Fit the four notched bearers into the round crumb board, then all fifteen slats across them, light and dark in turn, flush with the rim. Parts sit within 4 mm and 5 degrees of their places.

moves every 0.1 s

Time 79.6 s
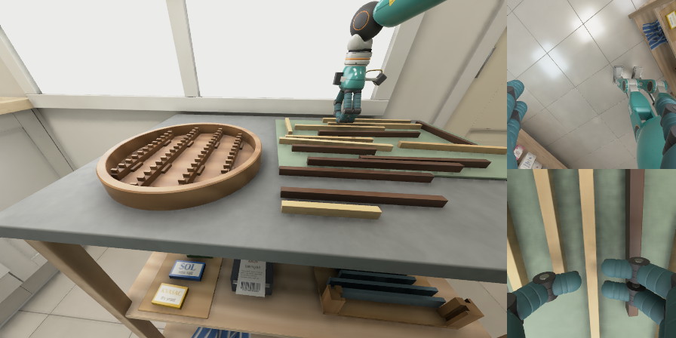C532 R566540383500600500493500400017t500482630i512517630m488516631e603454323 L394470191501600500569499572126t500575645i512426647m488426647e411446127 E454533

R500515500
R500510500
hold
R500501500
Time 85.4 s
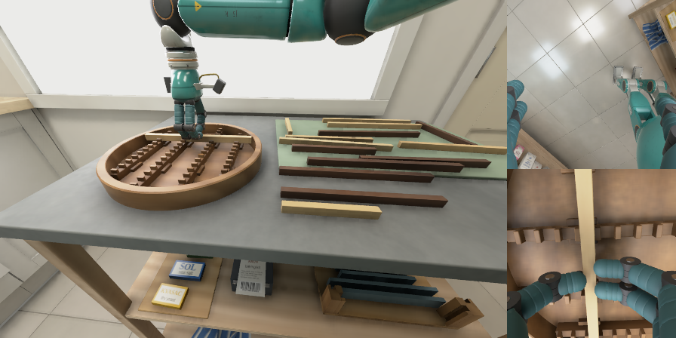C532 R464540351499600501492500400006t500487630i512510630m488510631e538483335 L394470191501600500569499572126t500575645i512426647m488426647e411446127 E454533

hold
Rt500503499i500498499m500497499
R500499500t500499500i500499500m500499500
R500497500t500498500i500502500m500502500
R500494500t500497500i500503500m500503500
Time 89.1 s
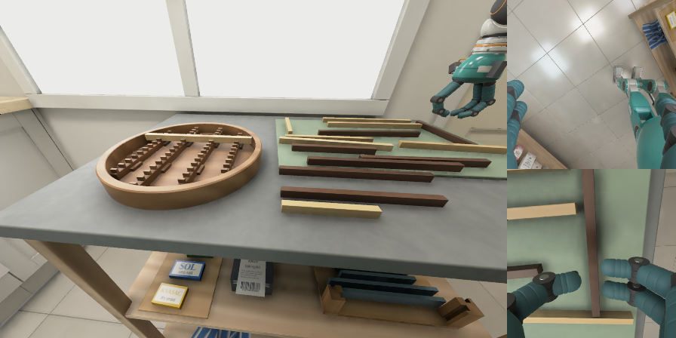C532 R637533373500600500600500493017t500482630i512517631m488517631e611440311 L394470191501600500569499572126t500575645i512426647m488426647e411446127 E454533

hold
hold
R500509500
R501518500
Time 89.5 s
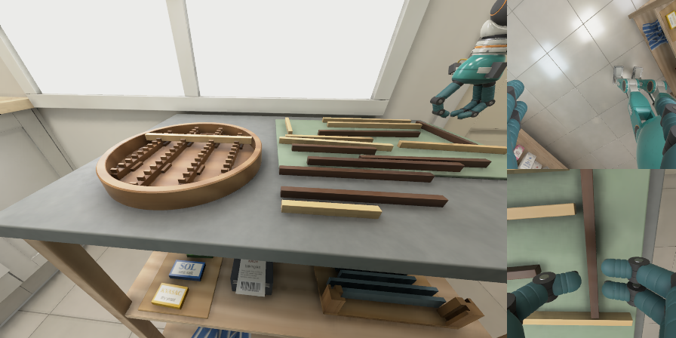C532 R637534373500600501600500493017t500482630i512517631m488517631e611441312 L394470191501600500569499572126t500575645i512426647m488426647e411446127 E454533

R500521500
R500519500
R500514500
R500510500
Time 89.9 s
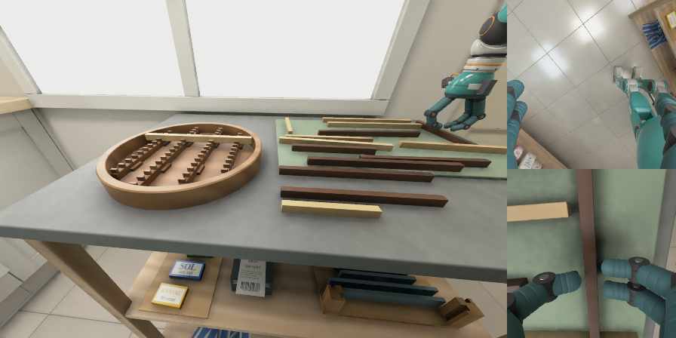C532 R637543373500600500600500493017t500482630i512517631m488517631e610445314 L394470191501600500569499572126t500575645i512426647m488426647e411446127 E454533

R500505500
hold
hold
hold
Rt500507500i500495500m500495500
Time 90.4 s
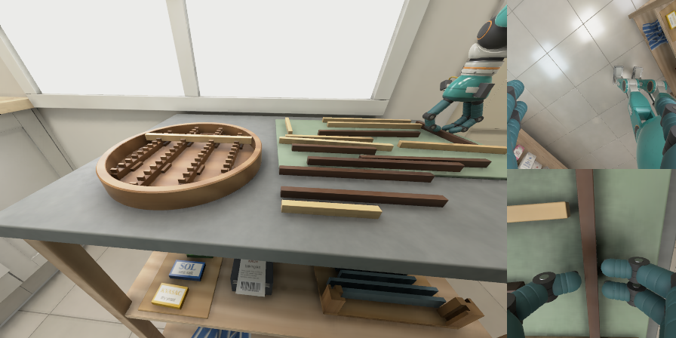C532 R637544373500600501600500493017t500482630i512517631m488517631e610446315 L394470191501600500569499572126t500575645i512426647m488426647e411446127 E454533

hold
Ri500495500m500495500
Rt500504500i500495500m500495500
Rt500498500i500495500m500495500
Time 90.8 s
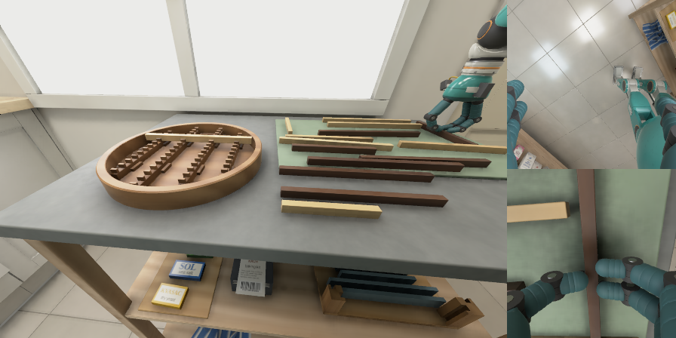C532 R637544373501600501600500493006t500488630i512512631m488512631e610446315 L394470191501600500569499572126t500575645i512426647m488426647e411446127 E454533

Rt500499499i500499499m500499499
Rt500502497i500499498m500498498
Rm500500498
R500499500m500499499
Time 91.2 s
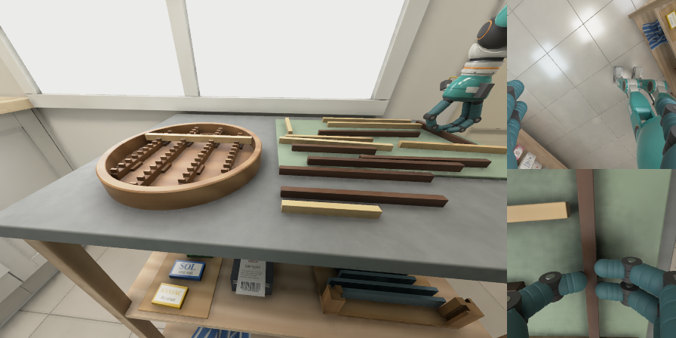C532 R637544373500600501600500493006t500487629i512511630m488511630e610446315 L394470191501600500569499572126t500575645i512426647m488426647e411446127 E454533

R500497500t500504498i500497499m500497499
R500492500t500505498
R500486500i500496499
R494474500500497501500i500496498m500496498
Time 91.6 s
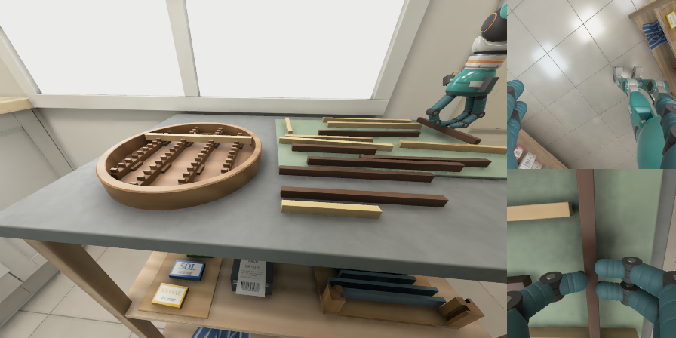C532 R637539372500600501600500493006t500488629i512511631m488511631e611444313 L394470191501600500569499572126t500575645i512426647m488426647e411446127 E454533

R483461499500493501500t500505497
R467461499500489500500i500495498m500495498
R451474499500486500500
R442489498499484500500e502488490
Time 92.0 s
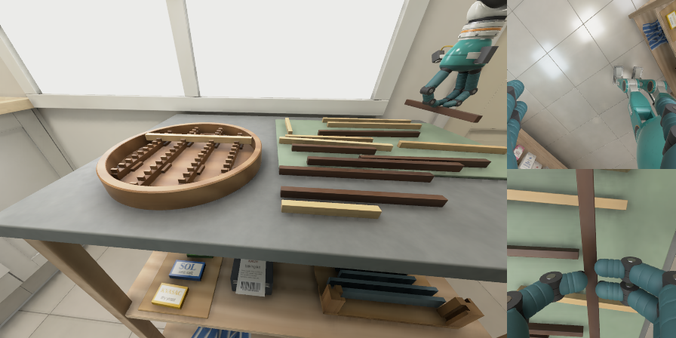C532 R620526372500600501599500511006t500488630i512511631m488511631e612433306 L394470191501600500569499572126t500575645i512426647m488426647e411446127 E454533

R439497498499484500500
R438499499500484500500
R438501498500484500500
R438500498500484501500
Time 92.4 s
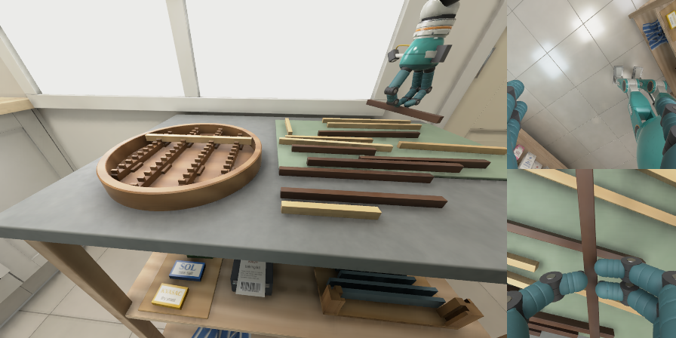C532 R594526371501600501594499535006t500488630i512511631m488511631e611432306 L394471191501600500569499572126t500575645i512426647m488426647e411447127 E454533

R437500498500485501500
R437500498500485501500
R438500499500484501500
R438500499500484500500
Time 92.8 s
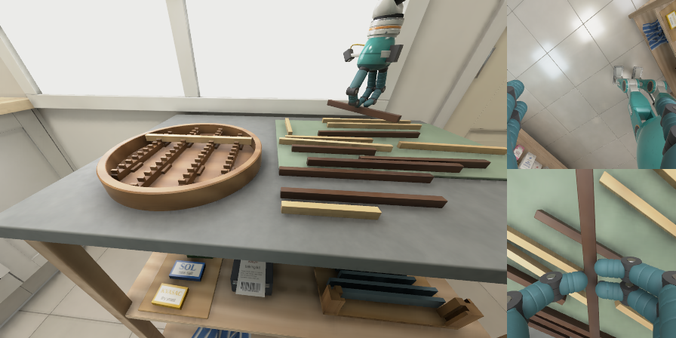C532 R566526370500600501583499556006t500488630i512511631m488511631e609438312 L394471191501600500569499572126t500575645i512426647m488426647e411447127 E454533

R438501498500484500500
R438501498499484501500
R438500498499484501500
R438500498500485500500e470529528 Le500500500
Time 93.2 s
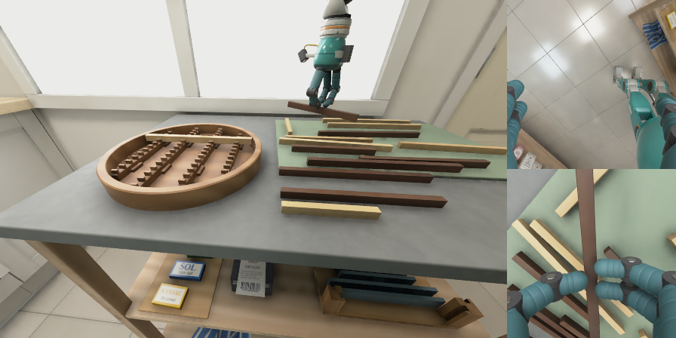C532 R539526368500600500567500574003t500489629i512509630m488509630e601450324 L394470191501600500569500572126t500575645i512426647m488426647e411447127 E454533

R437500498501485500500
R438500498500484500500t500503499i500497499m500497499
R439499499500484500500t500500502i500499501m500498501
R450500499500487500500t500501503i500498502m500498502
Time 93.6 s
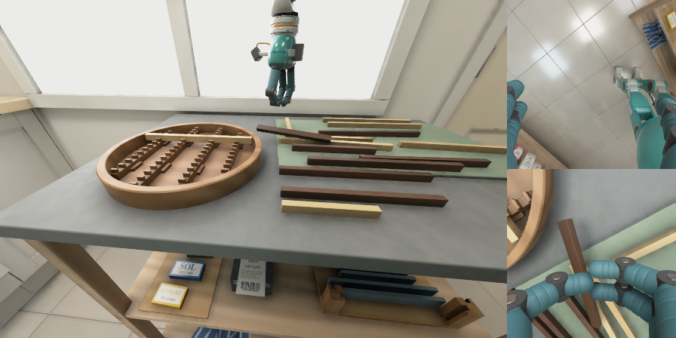C532 R512525367500600500549500587000t500493628i512506630m488505630e583462335 L394470191500600500569500572126t500575645i512426647m488426647e411446127 E454533

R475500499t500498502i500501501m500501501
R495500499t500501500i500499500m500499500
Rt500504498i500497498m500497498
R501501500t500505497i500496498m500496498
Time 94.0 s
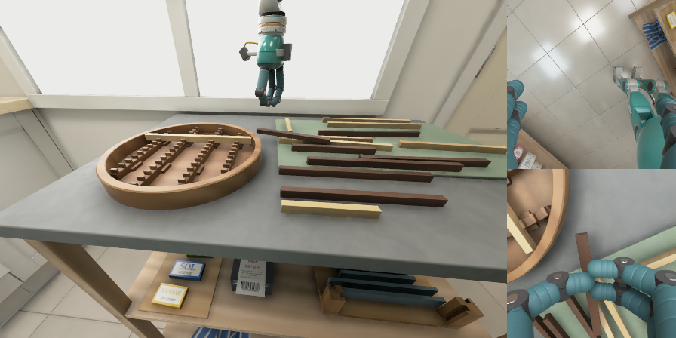C532 R509525367500600500546500589000t500494628i512505630m488504630e577464336 L394470191500600500569499572126t500575645i512426647m488426647e410446127 E454533

hold
Rt500501499i500498499m500498499
R502503497500498500500t500499500i500501500m500501500
R504508493500496500500t500492502i500508501m500508501
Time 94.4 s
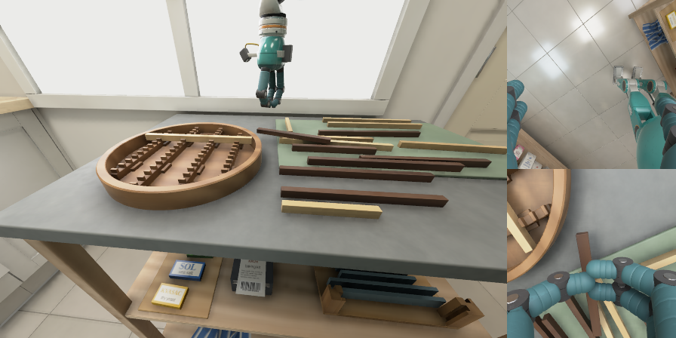C532 R510526366500600500544500590000t500494628i512504629m488504630e578464336 L394470191501600500569499572126t500575645i512426647m488426647e411446127 E454533

R505512492500495500500t500487503i500513501m500513501
R506513492500495500500t500487502i500514501m500514501
R505509494500496500500
Rt500496499
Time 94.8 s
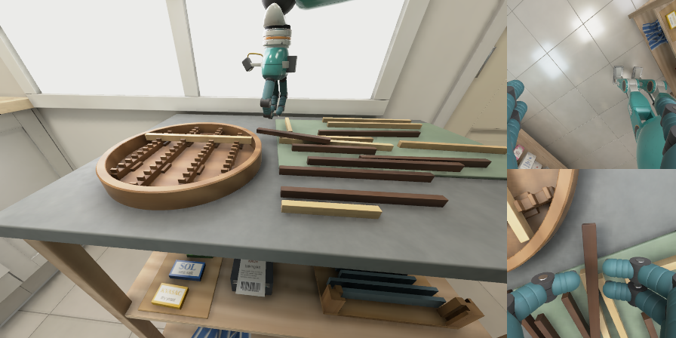C532 R512531363500600501538499592021t500480630i512518631m488518631e581465335 L394470191501600500569499572126t500575645i512426647m488426647e411446127 E454533

hold
hold
R500509500
R500518500
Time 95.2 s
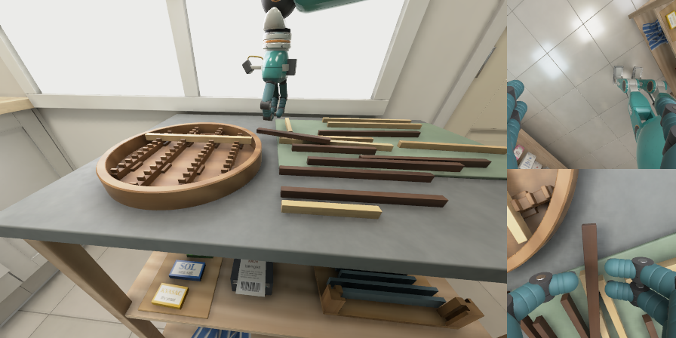C532 R512533363500600500539500592023t500480629i512520631m488519631e581465335 L394470191501600500569499572126t500575645i512426647m488426647e411446127 E454533

R500521500
R500519500
R500515500
R500509500
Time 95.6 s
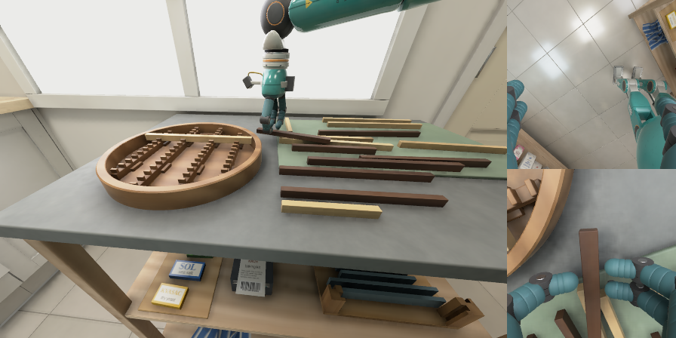C532 R512540363500600500539500592023t500480629i512520631m488519631e580469336 L394470191501600500569499572126t500575645i512426647m488426647e411446127 E454533

R500504500
R500502500
hold
hold
Rt500505500i500496500m500495500
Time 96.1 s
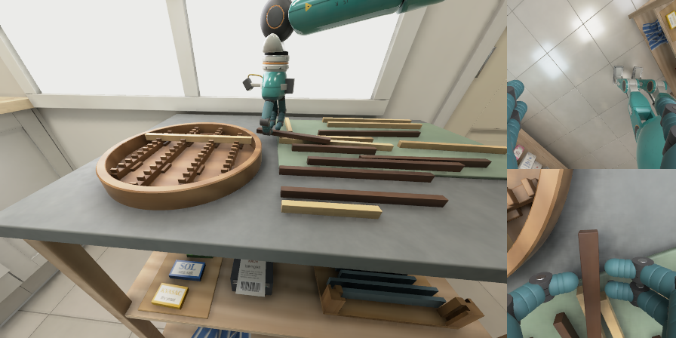C532 R512541363500600500539500592023t500480629i512520631m488519631e580469336 L394470191501600500569499572126t500575645i512426647m488426647e411446127 E454533

Rt500506500i500495500
Ri500495500m500495500
Rt500503500i500495500m500494500
Rt500499500i500495500
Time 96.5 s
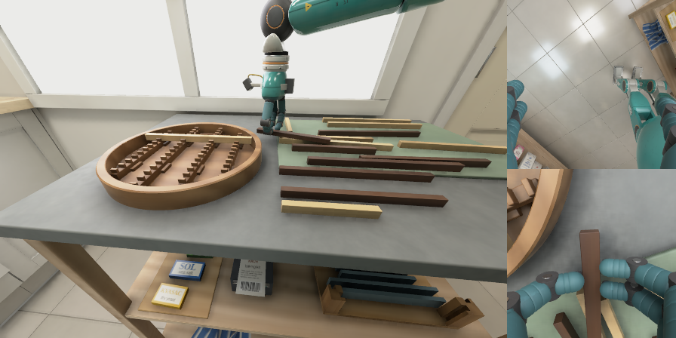C532 R512541363500600501539500592013t500485630i512515631m488514631e580469336 L394470191501600500569499572126t500575645i512426647m488426647e411446127 E454533

Ri500500499m500499499
Rt500503498i500497498m500497498
Rt500504498m500497498
Rt500505498i500496499m500496498
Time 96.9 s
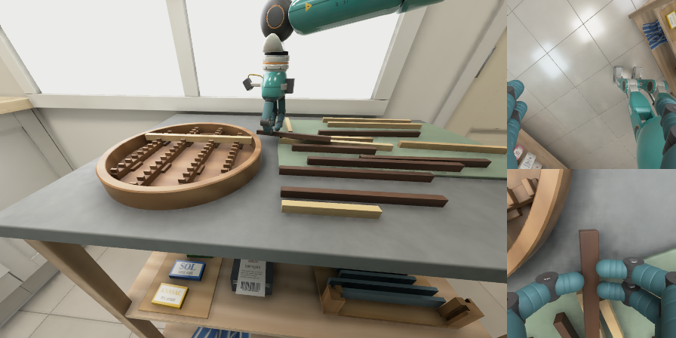C532 R512541363500600501539500592010t500485629i512512630m488512631e580469336 L394470191501600500569499572126t500575645i512426647m488426647e411446127 E454533

R500498500m500495498
R500494500t500505497m500494497
R500484500t500506497i500497499m500493497
R499475500m500492496
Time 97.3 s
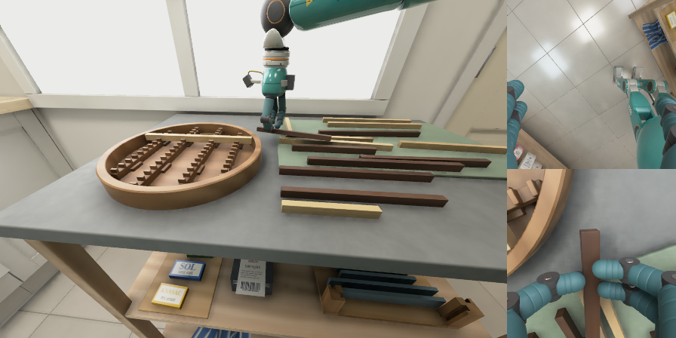C532 R512538363500600501539500592008t500486629i512509629m488513631e581468336 L394470191501600500569499572126t500575645i512426647m488426647e411446127 E454533

R499472500t500507496m500491495
R500475500t500507496i500497499m500490495
R500482500t500508496
R500488500
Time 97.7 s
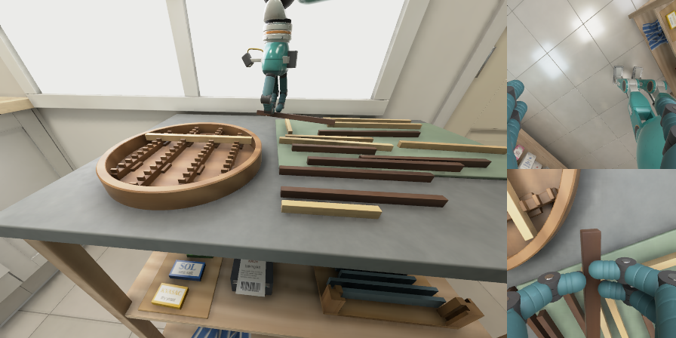C532 R511528363500600501539500592006t500487629i512506628m488513632e581464335 L394470191501600500569499572126t500575645i512426647m488426647e411446127 E454533

R500494500m500488494
hold
hold
R499502506500506500500
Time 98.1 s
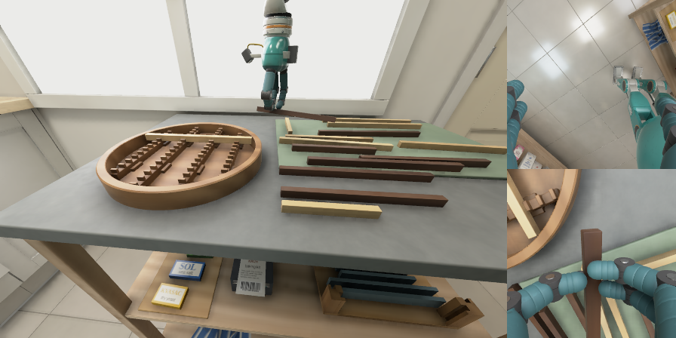C532 R512526363500600501539500592005t500487629i512505628m488514633e581463335 L394470191501600500569499572126t500575645i512426647m488426647e411446127 E454533

R498504513500513500500
R496507523500522500500
R495509530500529500500
R494510534500533500500
